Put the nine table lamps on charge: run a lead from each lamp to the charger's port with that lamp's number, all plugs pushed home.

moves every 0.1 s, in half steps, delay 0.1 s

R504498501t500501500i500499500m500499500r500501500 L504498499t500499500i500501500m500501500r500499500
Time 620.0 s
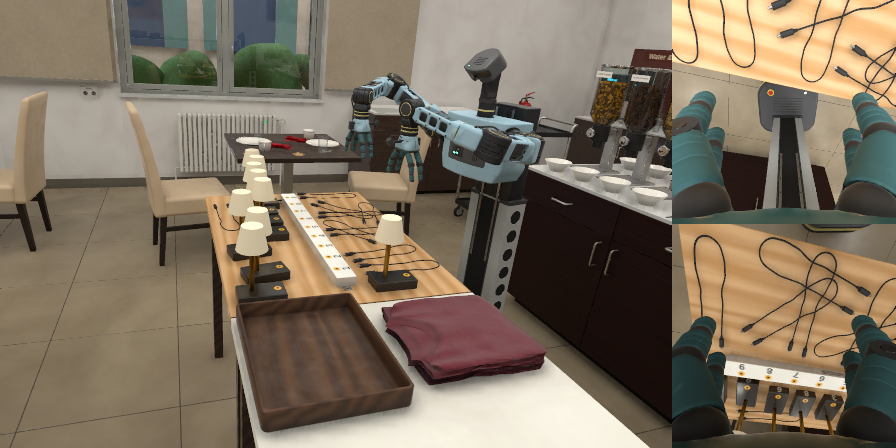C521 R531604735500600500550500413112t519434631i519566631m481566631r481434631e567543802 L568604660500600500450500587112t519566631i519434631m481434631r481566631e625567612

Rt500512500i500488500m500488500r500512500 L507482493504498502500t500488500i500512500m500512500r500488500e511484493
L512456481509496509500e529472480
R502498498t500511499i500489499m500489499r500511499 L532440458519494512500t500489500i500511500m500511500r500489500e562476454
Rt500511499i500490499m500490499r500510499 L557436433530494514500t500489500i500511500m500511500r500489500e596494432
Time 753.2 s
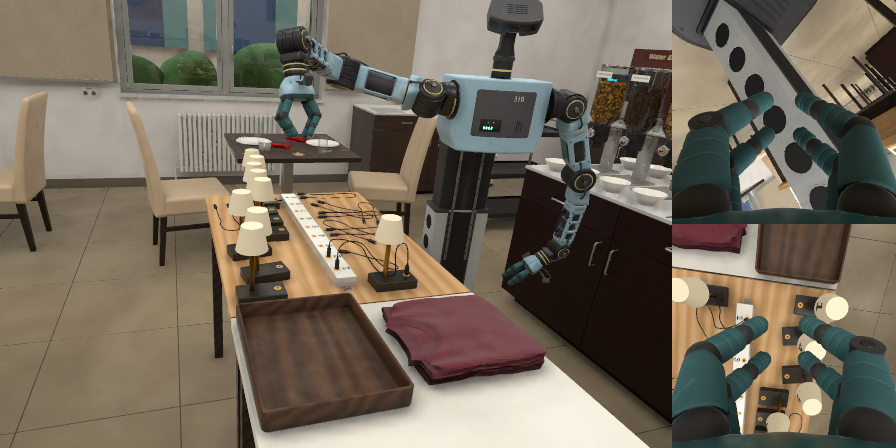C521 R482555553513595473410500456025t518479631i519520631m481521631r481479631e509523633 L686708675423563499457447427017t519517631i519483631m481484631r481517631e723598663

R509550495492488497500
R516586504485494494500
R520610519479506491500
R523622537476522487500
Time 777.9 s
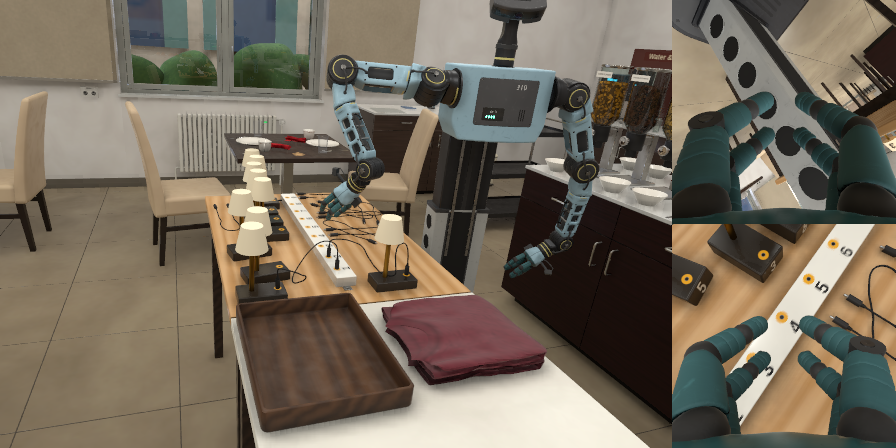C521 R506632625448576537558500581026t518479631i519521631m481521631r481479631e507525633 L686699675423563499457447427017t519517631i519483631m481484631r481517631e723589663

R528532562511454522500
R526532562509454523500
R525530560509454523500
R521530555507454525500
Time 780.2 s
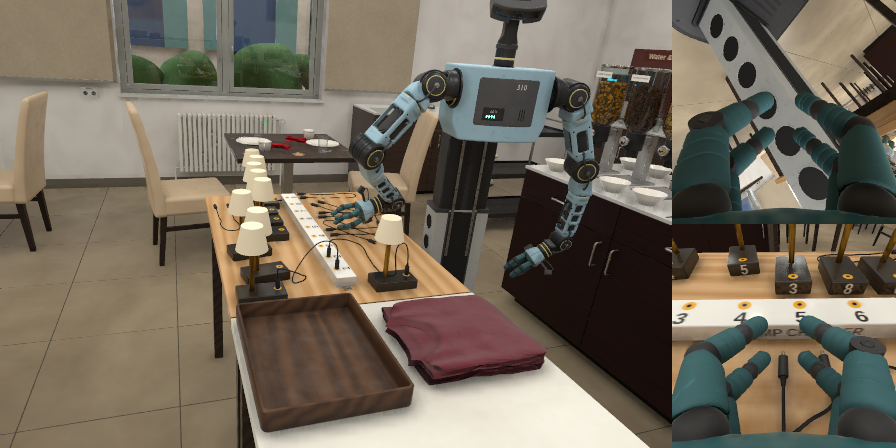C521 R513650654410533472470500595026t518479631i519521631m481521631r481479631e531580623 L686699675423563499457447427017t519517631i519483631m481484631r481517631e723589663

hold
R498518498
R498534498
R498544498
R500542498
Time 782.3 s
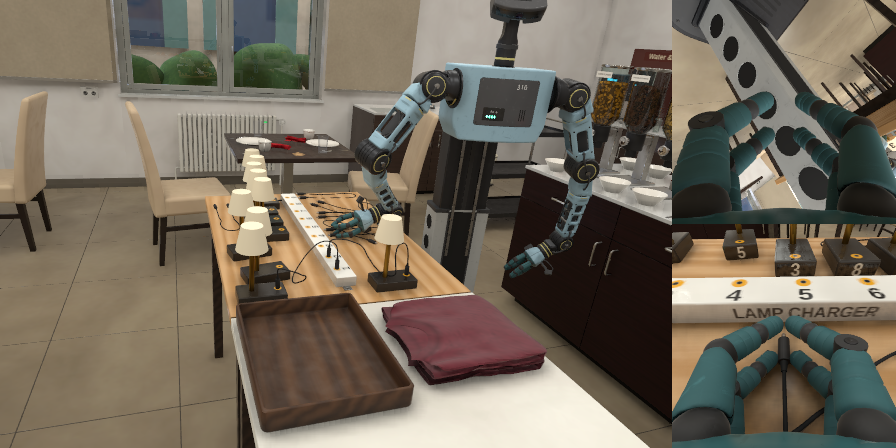C521 R513659654410533472470500595000t518493631i519508631m481513632r481486632e536584626 L686699675423563499457447427017t519517631i519483631m481484631r481517631e723589663

R500490500t500498499i500501499
R500476500t500497499i500502499
R500458500t500497500
R500446498
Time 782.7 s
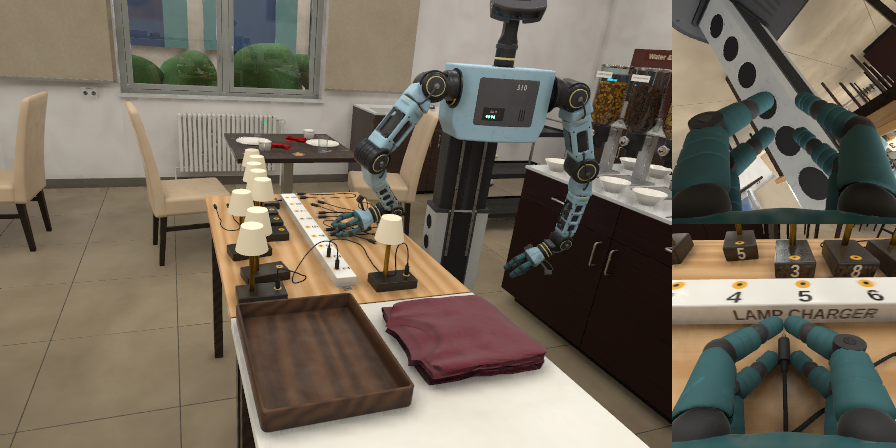C521 R513657654410534472470500595001t518491630i519509631m481513632r481487632e534582625 L686699675423563499457447427017t519517631i519483631m481484631r481517631e723589663

R500456498m500496499
R498472500m500495499r500504499
Rr500505498
Rm500494499
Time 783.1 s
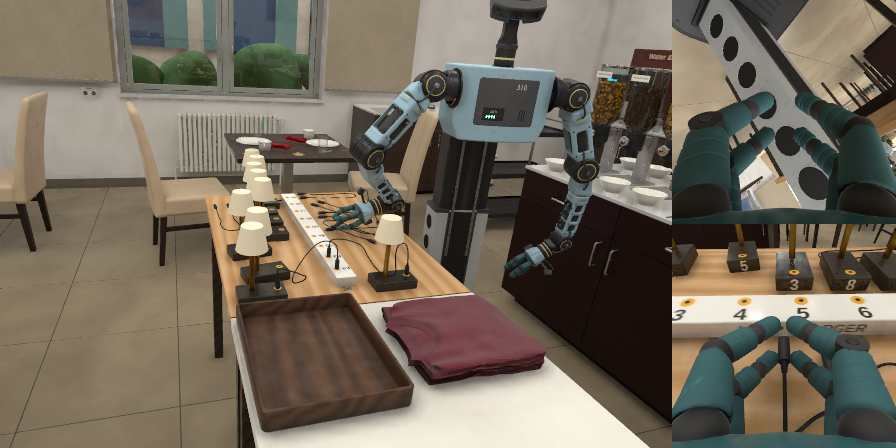C521 R513651654410534472470500596003t518490631i519509631m481513632r481487632e531580624 L686699675423563499457447427017t519517631i519483631m481484631r481517631e723589663

Rr500506498
Rm500494498r500507498
Rm500493498
Rm500493497
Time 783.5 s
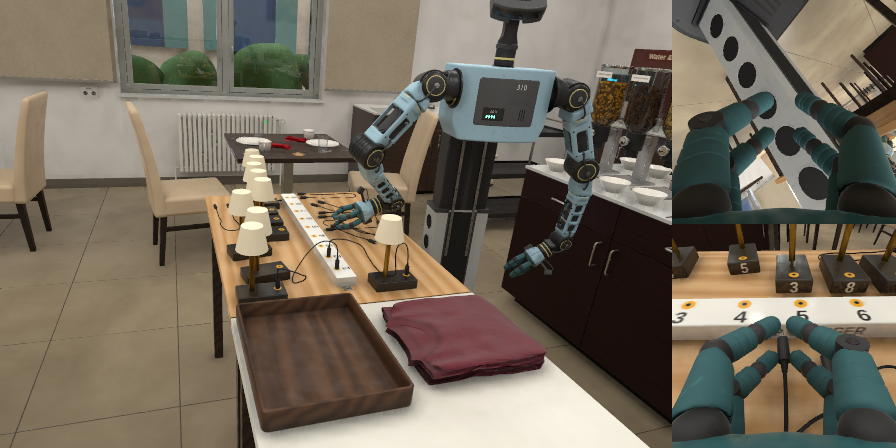C521 R512651654410534472470500595004t518490631i519510631m481512632r481487632e531580624 L686699675423563499457447427017t519517631i519483631m481484631r481517631e723589663

Rm500492497r500508497
hold
Rm500492497r500509497
hold
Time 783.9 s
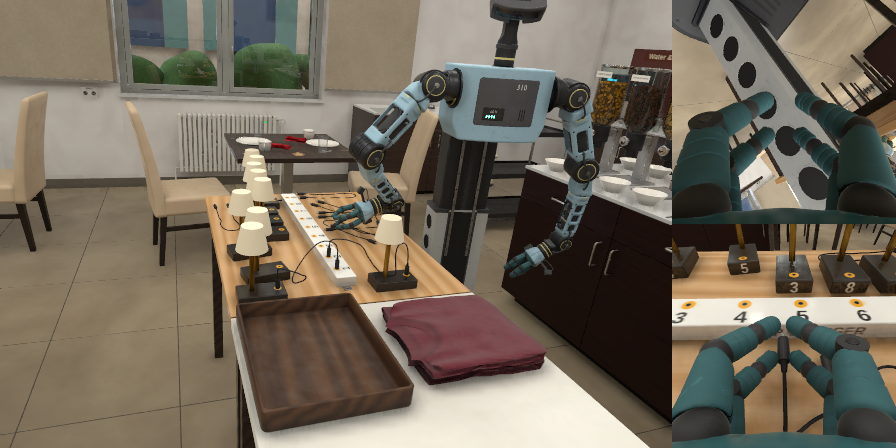C521 R512651654410533472470500595004t518490631i519510631m481512632r481487632e531580624 L686699675423563499457447427017t519517631i519483631m481484631r481517631e723589663

Rm500491496r500510496
R497498494
R480492479501506494500m500490496r500511496e471468490
R461484461504512488500m500490496e441434486
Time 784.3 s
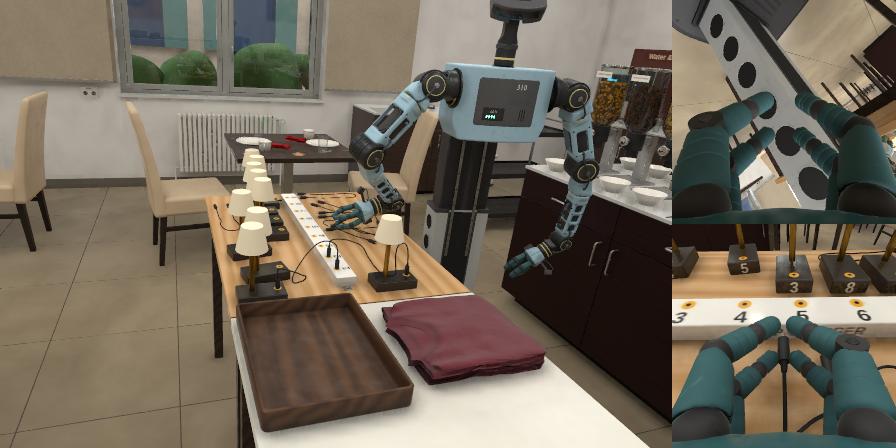C521 R512651654410533472470500595004t518490631i519510631m481512632r481488632e531579624 L686699675423563499457447427017t519517631i519483631m481484631r481517631e723589663

R444476446505520478500r500512495e415396487
R437474441506524471500m500489495e409372488
R442474446507528465500
R449478455505528460500r500513495
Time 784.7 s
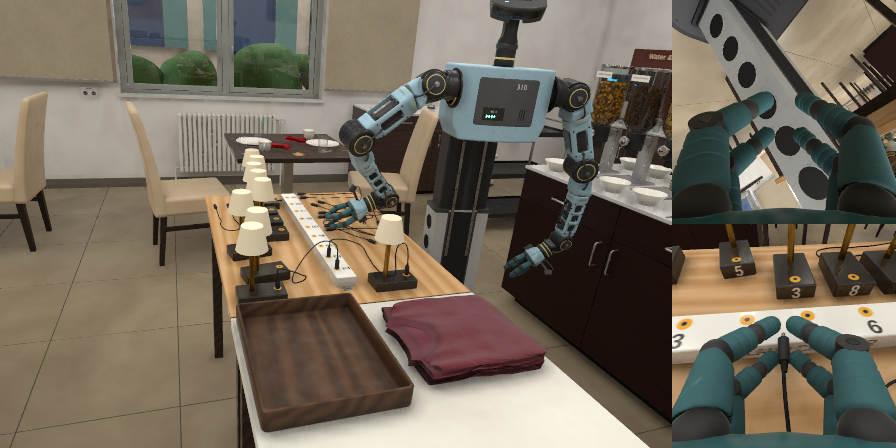C521 R504648646412545483481500598004t518490631i519510631m481512632r481488632e517561621 L686699675422563499458447427017t519517631i519483631m481484631r481517631e722589663

R458482466505530458500m500488495
R461488473504530456500
R464492481502530456500m500487495r500513495
R464494485500528456500r500514494
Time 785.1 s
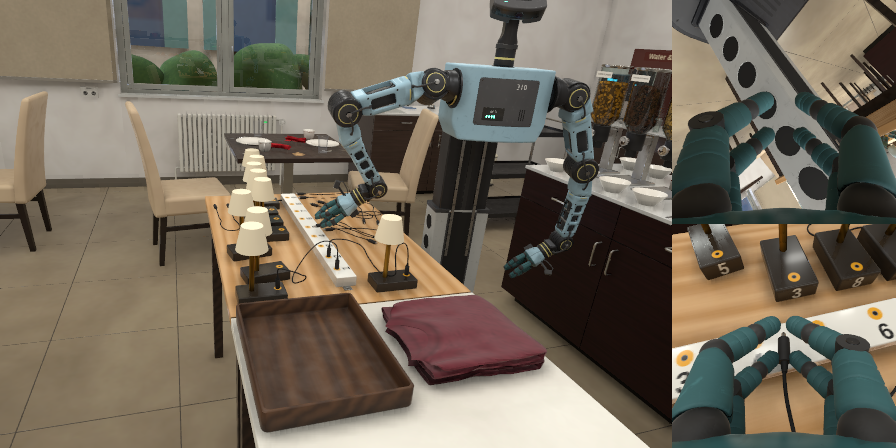C521 R497646641423563499498499600004t518490631i519510631m481512632r481488632e509541624 L686699675422563499458447427017t519517631i519483631m481484631r481517631e722589663

R463496487498528455500
R463496491496526455500m500486494
R463494491494526455500r500515494
R463492493492524455500m500485494
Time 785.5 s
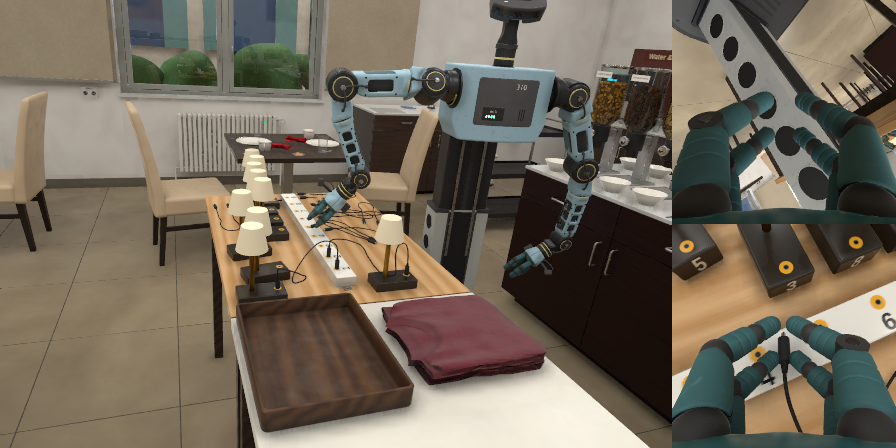C521 R492646640438578508511499599004t518490631i519510631m481512632r481488632e507529628 L686699675423563499457447427017t519517631i519483631m481484631r481517631e722589663

R463488493492522453500
R466486496490522452500r500515493
R468482498488520452500m500484493r500516493
R474478499486520452500
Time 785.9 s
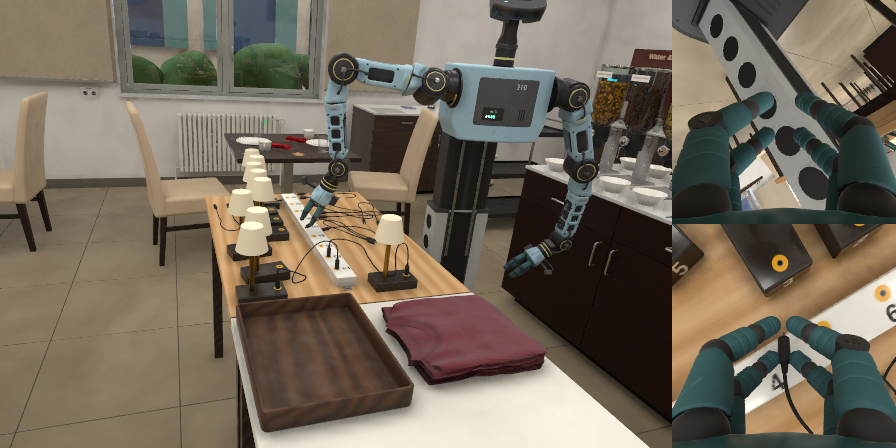C521 R486645639464592511525498597004t518490631i519510631m481512632r481488632e508517633 L686699675423563499457447427017t519517631i519483631m481484631r481517631e722589663

R480476501486520452500
R485474504484520454500m500483493r500517493
R493472509484520456500r500517492e504494472
R498472514484522456500m500482492e500506482
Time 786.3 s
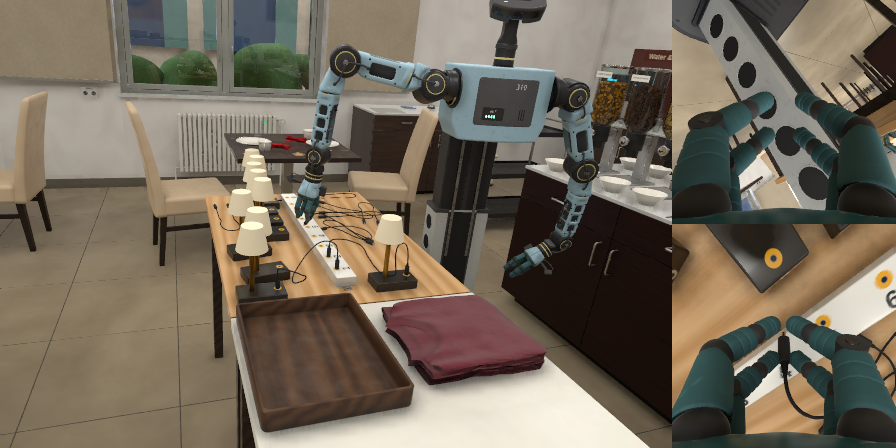C521 R483642640486599507534498594004t518490631i519510631m481512632r481488632e509513630 L686699675423563499457447427017t519517631i519483631m481484631r481517631e722589663

R503476521484524456500e497518490
R506482529481526457500e494532499
R509492539481528459500m500481492r500518492
R510500544481530461500
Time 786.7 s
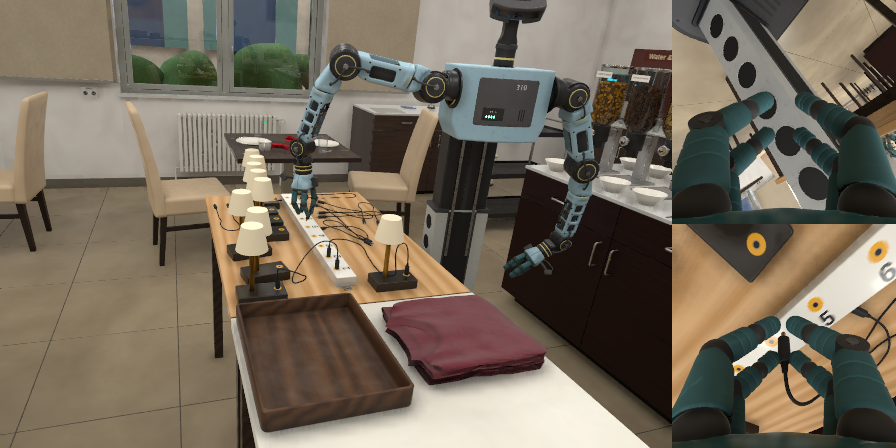C521 R484638643513599496547497588004t518490631i519510631m481512632r481488632e508517629 L686699675423563499457447427017t519517631i519483631m481484631r481517631e723589663

R508512545482528467500m500481491r500518491
R504518545484526472500
R501522540486522480500m500480491r500519491
R500522532488518484500
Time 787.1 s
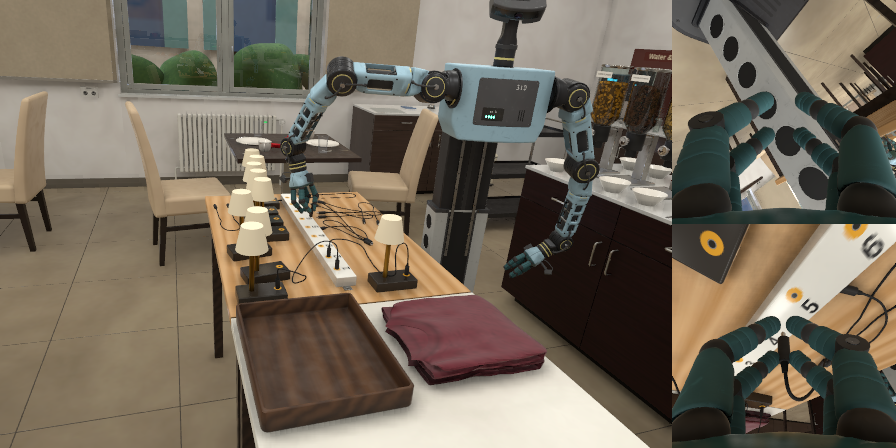C521 R485639649528595485558496581004t518490631i519510631m481512632r481488632e507527629 L686699675423563499457447427017t519517631i519483631m481484631r481517631e723589663

R501516520m500480490
Rr500520490
Rm500479490
R504500502500502500500
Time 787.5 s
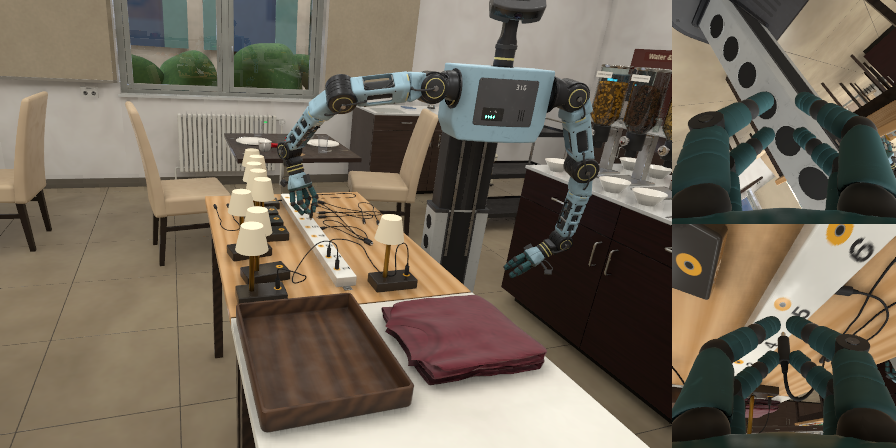C521 R485642653533592478564496577004t518490631i519510631m481512632r481489632e508538629 L686699675423563499457447427017t519517631i519483631m481484631r481517631e723589663

hold
Rm500478489
Rr500521489
R498502502
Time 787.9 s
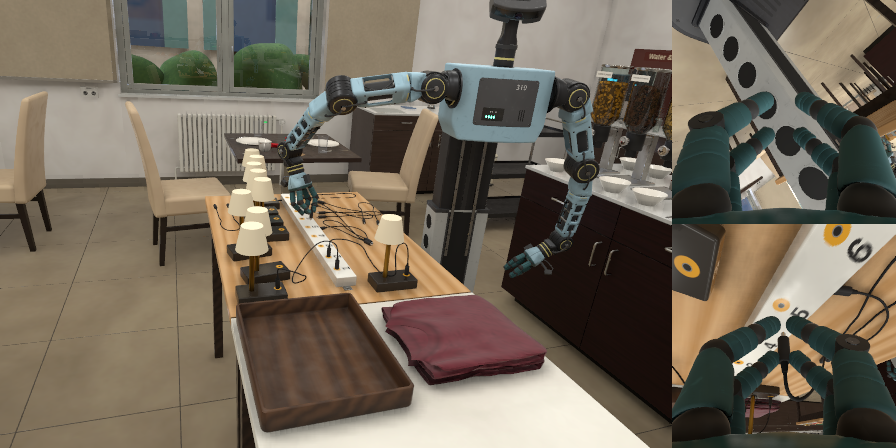C521 R485642653533592477564496576004t518490631i519510631m481512632r481488632e508539629 L686699675423563499457447427017t519517631i519483631m481484631r481517631e723589663

R487520508498500500500
R480536516496500499500m500477488e512570530
R484538514r500522489
R493530511496500499500
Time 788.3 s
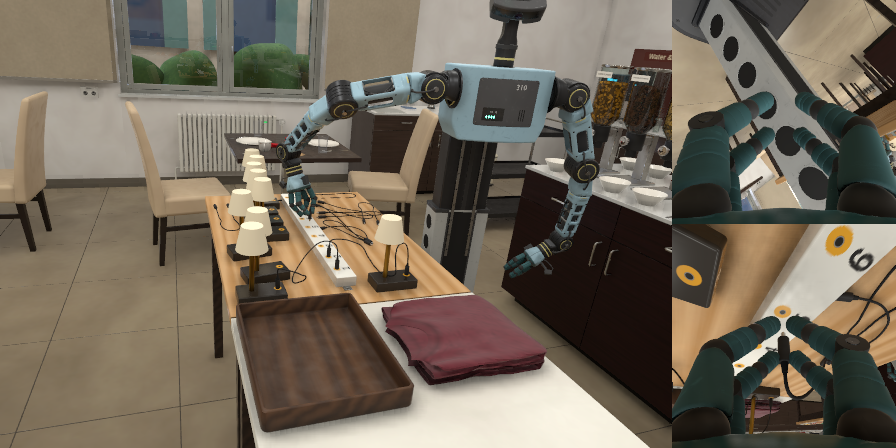C521 R483645654533591477564496576004t518490631i519510631m481512632r481489632e509544630 L686699675423563499457447427017t519517631i519483631m481484631r481517631e723589663

R499520506
R502514502m500476487
R502512498r500522488
R500510498502500502500r500523488
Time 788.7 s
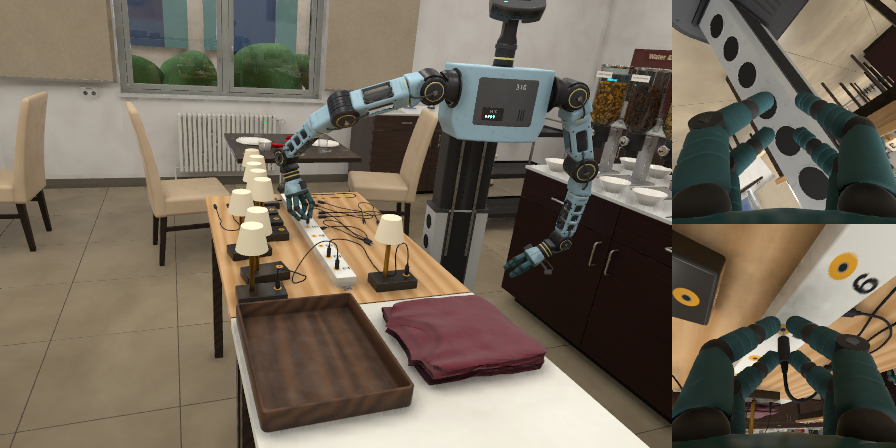C521 R482649656534591475564497577004t518490631i519510631m481512632r481489632e511551634 L686699675423563499457447427017t519517631i519483631m481484631r481517631e723589663

R500508500505500507500m500476487
R502504500509500509500
R502504498507500509500
R502506498m500475486r500524487
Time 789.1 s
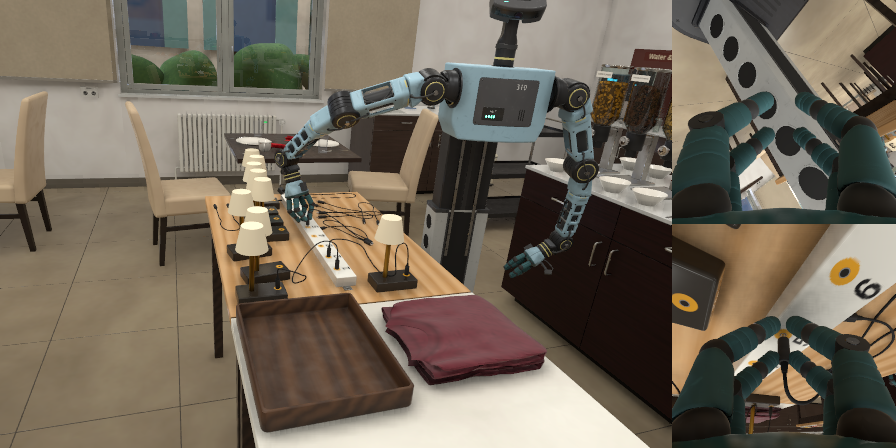C521 R482650656531592477564497576004t518490631i519510631m481511631r481489632e510549633 L686699675423563499457447427017t519517631i519483631m481484631r481517631e722589663

R500510500
R498516502
R500518502
R502518500m500475486r500525487
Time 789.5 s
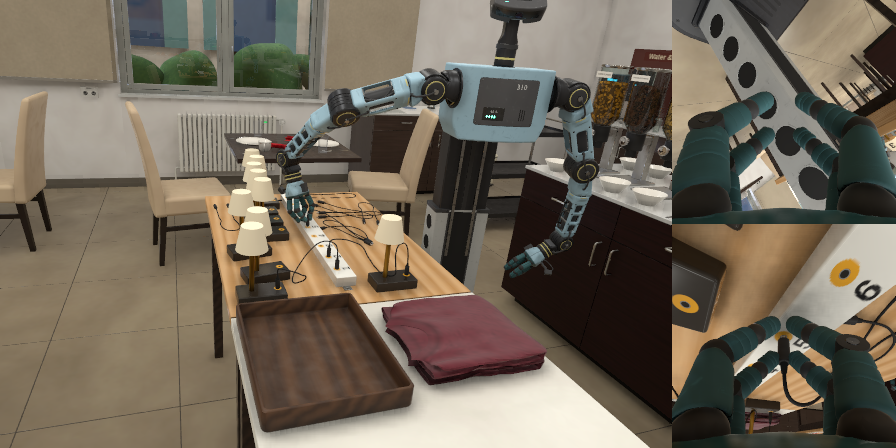C521 R482651656530593478564497576004t518490631i519510631m481511631r481488631e510549633 L686699675423563499457447427017t519517631i519483631m481484631r481517631e722589663

R504518497
R507516493r500525487
R504514497m500474487
R500510500
